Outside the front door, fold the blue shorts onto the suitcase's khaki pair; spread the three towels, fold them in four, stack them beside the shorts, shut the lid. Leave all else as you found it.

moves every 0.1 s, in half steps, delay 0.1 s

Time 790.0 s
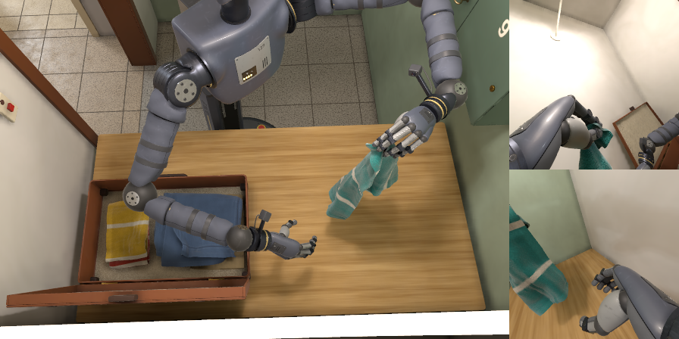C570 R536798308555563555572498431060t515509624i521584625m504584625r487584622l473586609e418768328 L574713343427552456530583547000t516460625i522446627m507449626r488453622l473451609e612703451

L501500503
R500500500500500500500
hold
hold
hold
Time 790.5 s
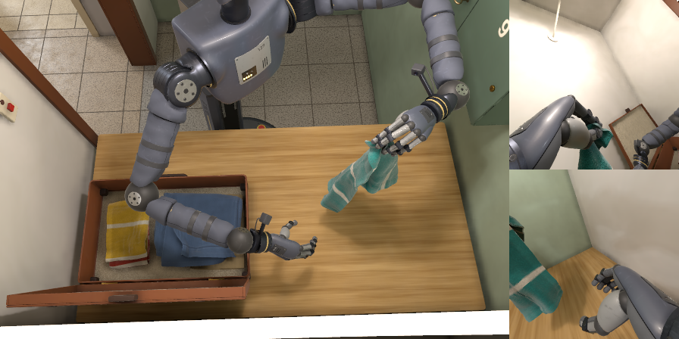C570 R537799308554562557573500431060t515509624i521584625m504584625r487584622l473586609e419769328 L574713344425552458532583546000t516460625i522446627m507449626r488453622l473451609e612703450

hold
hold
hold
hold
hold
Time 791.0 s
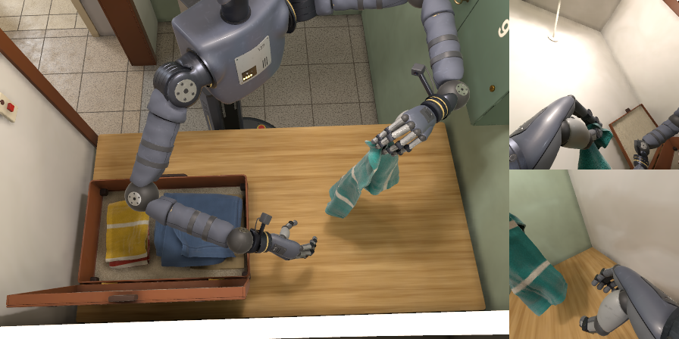C570 R537799308554562557573500431060t515509624i521584625m504584625r487584622l473586609e419769328 L574713344425552458532583546000t516460625i522446627m507449626r488453622l473451609e612703450

hold
hold
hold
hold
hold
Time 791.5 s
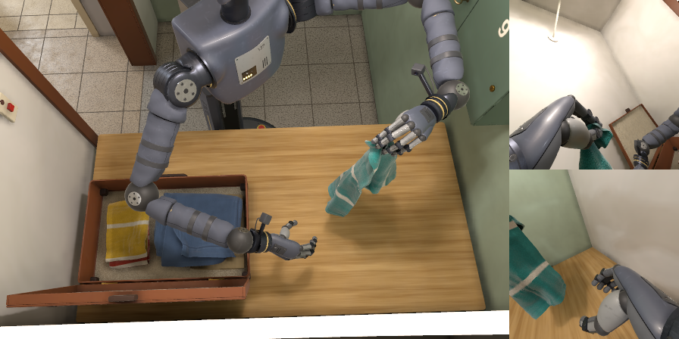C570 R537799308554562557573500431060t515509624i521584625m504584625r487584622l473586609e419769328 L574713344425552458532583546000t516460625i522446627m507449626r488453622l473451609e612703450

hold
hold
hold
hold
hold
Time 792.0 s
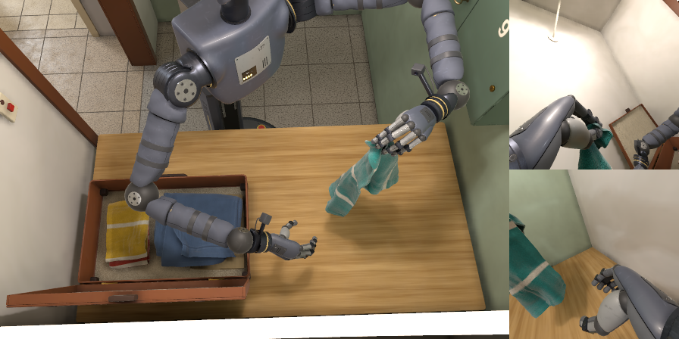C570 R537799308554562557573500431060t515509624i521584625m504584625r487584622l473586609e419769328 L574713344425552458532583546000t516460625i522446627m507449626r488453622l473451609e612703450

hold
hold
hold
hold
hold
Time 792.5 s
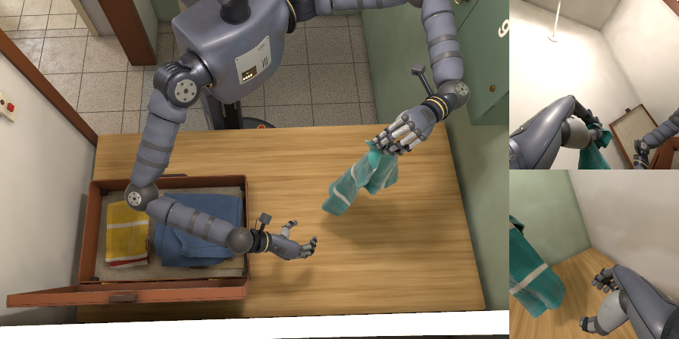C570 R537799308554562557573500431060t515509624i521584625m504584625r487584622l473586609e419769328 L574713344425552458532583546000t516460625i522446627m507449626r488453622l473451609e612703450

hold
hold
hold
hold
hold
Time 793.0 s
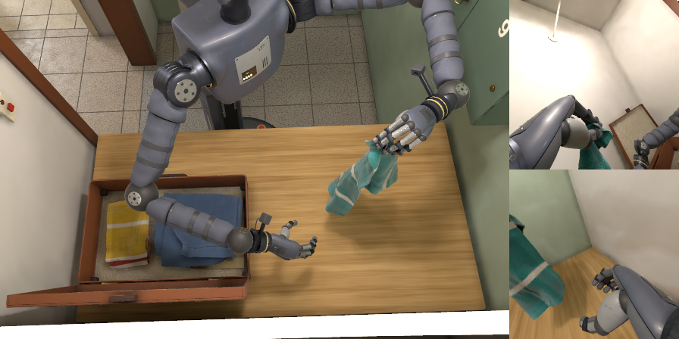C570 R537799308554562557573500431060t515509624i521584625m504584625r487584622l473586609e419769328 L574713344425552458532583546000t516460625i522446627m507449626r488453622l473451609e612703450

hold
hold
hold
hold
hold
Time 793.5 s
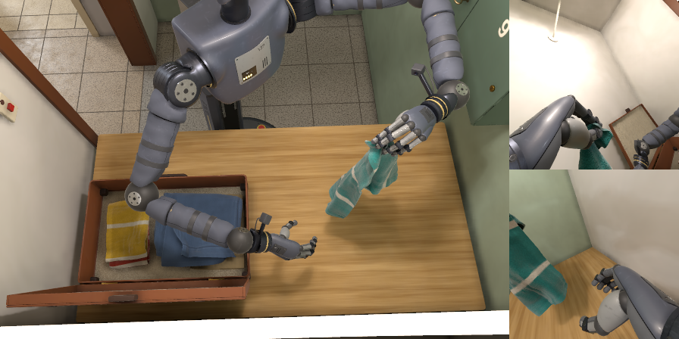C570 R537799308554562557573500431060t515509624i521584625m504584625r487584622l473586609e419769328 L574713344425552458532583546000t516460625i522446627m507449626r488453622l473451609e612703450

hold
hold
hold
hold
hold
